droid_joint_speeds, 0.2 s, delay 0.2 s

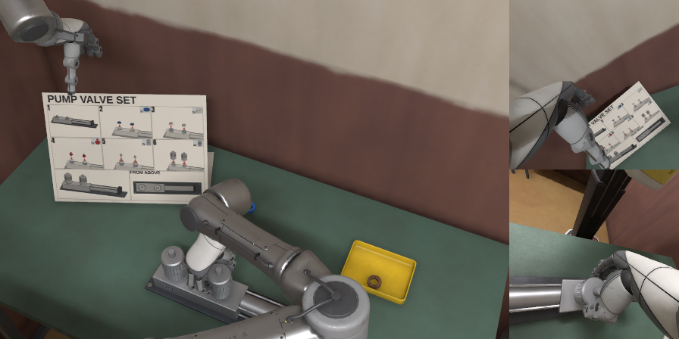R joints 55 83 -61 127 107 -77 -79, 459 -350 114, 18 -22 -96, -65 71 -28, 48, tips 13 19 134, 27 83 135, 6 84 135, -11 46 61. L joints 113 33 -68 61 -101 88 -128, 695 -45 480, 0 0 -100, -100 0 0, 104, tips 9 10 133, 25 -112 135, 6 -113 135, -11 -113 131. Torso joints 726. Camera -149 -529 1227, 64 10 -76, 15 -99 -1

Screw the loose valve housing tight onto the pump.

[-0.22, 0.22, -0.02, 0.23, -0.72, 0.67, 2.29, 0.69, 0.000, 0.005, -0.005, 0.000, 0.000, 0.000, 0.000, 0.000, 0.000, 0.000, 0.000, 0.000, 0.00, 0.00, 0.00, -0.01, 0.00, 0.00, -0.01, 0.00, 0.000, 0.000, 0.000, 0.000, 0.000, 0.000, 0.000, 0.000, 0.000, 0.000, 0.000, 0.000, 0.000]
